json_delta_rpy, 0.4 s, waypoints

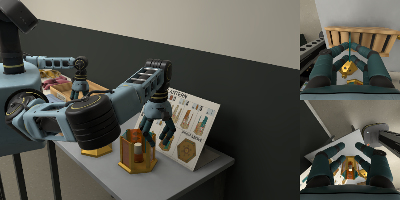R 427 -291 271, 0 0 -100, -98 18 0, 22, tips 18 -19 131, 19 20 131, -19 19 131, -19 -19 131. L 332 416 148, -11 -3 -99, 96 26 -11, 1, tips 18 8 131, 19 -9 131, -19 -9 132, -19 8 132. Base. Camera 61 -1004 704, 40 84 -35, 90 -43 1

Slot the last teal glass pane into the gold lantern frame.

{"right": {"position": {"x": -0.1, "y": 0.2, "z": 0.1}, "thumb": {"thumb_x": -0.3, "thumb_y": -0.5, "thumb_z": -0.3}, "index": {"index_x": 0.0, "index_y": 0.2, "index_z": 0.1}, "middle": {"middle_x": 0.0, "middle_y": -0.1, "middle_z": -0.1}, "ring": {"ring_x": 0.0, "ring_y": -0.9, "ring_z": 0.3}}, "left": {"position": {"x": 5.9, "y": -0.7, "z": 48.4}, "grip": 0.00, "thumb": {"thumb_x": 0.0, "thumb_y": -10.9, "thumb_z": -5.5}, "index": {"index_x": 0.0, "index_y": 18.0, "index_z": -9.6}, "middle": {"middle_x": 0.0, "middle_y": 20.0, "middle_z": -10.8}, "ring": {"ring_x": 0.0, "ring_y": -19.3, "ring_z": -10.2}}, "base": {"forward": 0.1, "left": -0.1, "turn_left": 0.0}}
